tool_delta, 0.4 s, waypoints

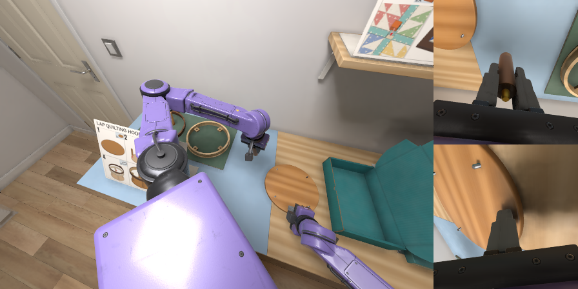R 320 655 142, 17 81 55, -24 58 -78, 0. L 169 519 363, 25 95 21, -85 11 52, 24. Base. Head 58 54. Camera 1532, 0 80 59, 100 0 0

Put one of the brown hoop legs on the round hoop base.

R500502503499500500501 L551346507505517533490 E500500
